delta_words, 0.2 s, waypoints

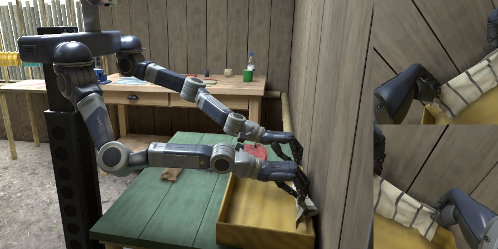R 302 457 791, 57 82 -3, 80 -57 -17, 0, tips 14 37 124, 19 53 126, 3 52 124, -13 48 122, -27 49 109. L 350 451 977, 51 82 -26, -78 57 26, 0, tips 15 -40 124, 20 -53 126, 4 -51 123, -12 -47 122, -27 -50 110. Base. Camera 580, -1 30 95, 100 2 0

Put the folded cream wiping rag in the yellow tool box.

R left 6 down 9 away 1 tipleft 1t504524490i501486494m501496498r500499499l500500500 L left 9 down 9 away 2 tipaway 1 tipleft 2t503479491i500517494m500502499r500500500l500500500 B500500500
